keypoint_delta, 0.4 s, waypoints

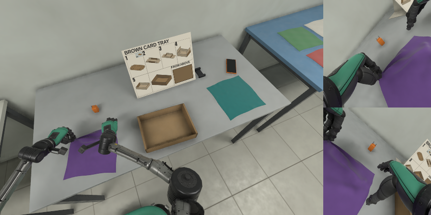R -297 746 296, -4 99 13, -34 -13 93, 96, tips 15 -13 123, 21 106 124, 4 107 126, -12 107 122, -28 104 103. L -503 750 271, 0 99 13, -3 13 -99, 0, tips 15 -38 124, 21 -50 126, 5 -49 126, -13 -47 121, -28 -49 109. Base. Camera 1601, -3 86 51, 100 4 0

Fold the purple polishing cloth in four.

R499503504494496518507504476t500519503i500483502m500488500r500488500l501491504 L500500500t506458475i497525487m500514492r500501500l500499500 B500500500
